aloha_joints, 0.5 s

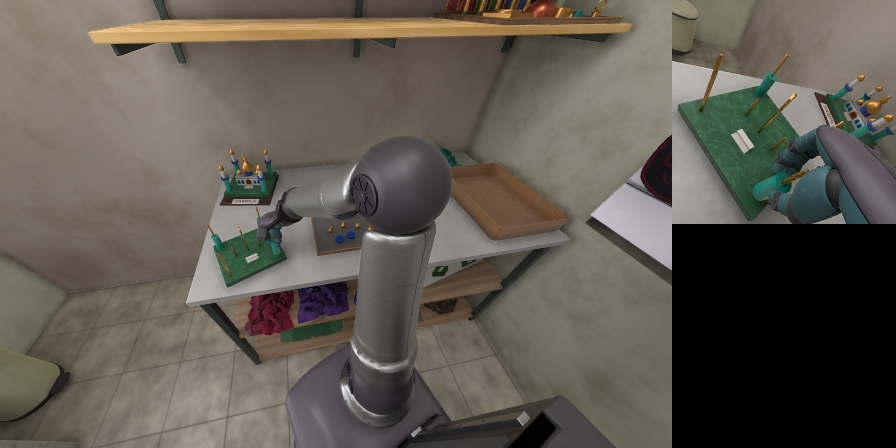R joints 21 16 24 112 32 21 -55, 527 68 913, 2 2 -100, 88 47 2, 15, tips 15 32 125, 24 61 125, 6 62 126, -10 43 56, -22 42 51. Torso joints 577. Base. Camera 13 115 1466, 62 -33 -71, -47 -88 0
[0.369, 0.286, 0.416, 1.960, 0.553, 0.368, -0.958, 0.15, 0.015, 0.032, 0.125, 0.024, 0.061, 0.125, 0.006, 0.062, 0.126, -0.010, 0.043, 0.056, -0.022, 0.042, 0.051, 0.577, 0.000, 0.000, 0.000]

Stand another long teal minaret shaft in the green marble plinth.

[0.387, 0.319, 0.440, 1.978, 0.577, 0.321, -0.999, 0.00, 0.016, 0.049, 0.119, 0.022, 0.054, 0.123, 0.006, 0.053, 0.122, -0.011, 0.043, 0.056, -0.021, 0.041, 0.052, 0.577, 0.000, 0.000, 0.000]
